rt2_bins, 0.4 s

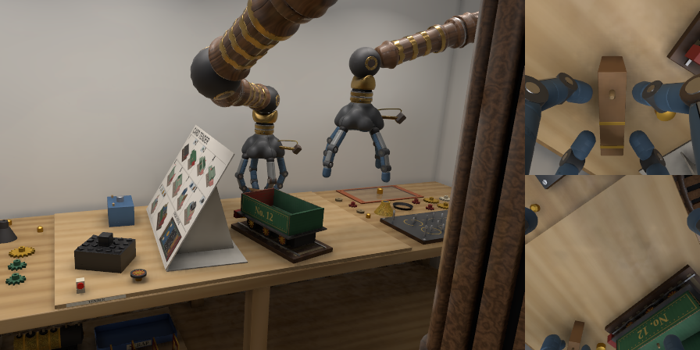R 567 -120 198, 0 0 -100, -24 97 0, 195, tips 0 -107 179, 107 0 179, 0 107 179, -107 0 179. L 794 59 78, 0 0 -100, -100 1 0, 64, tips 0 42 179, 42 0 179, 0 -42 179, -42 0 179. Base. Camera -449 611 479, 88 -39 -25, -40 -92 5

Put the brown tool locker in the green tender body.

0 128 128 128 128 128 128 1 128 128 128 128 128 128 128 128 128 128 128 128 128 128 128 128 128 128 189 128 122 128 122 128 128 128 135 128 135 128 128 128 128 128
